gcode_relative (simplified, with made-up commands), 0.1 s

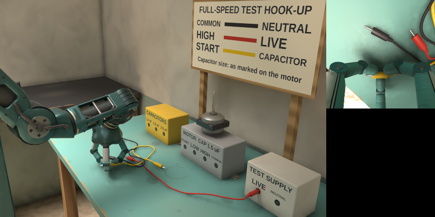R -61 404 850, 0 0 -100, 86 50 0, 14, tips 0 -15 135, 13 8 135, -14 8 136. Base. Camera 761 88 1341, -80 51 -32, 54 84 0

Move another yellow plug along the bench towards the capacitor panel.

G91 G1 X-2.6 Y0.5 Z3.2 A0.0 B0.0 C-1.3 S0.1
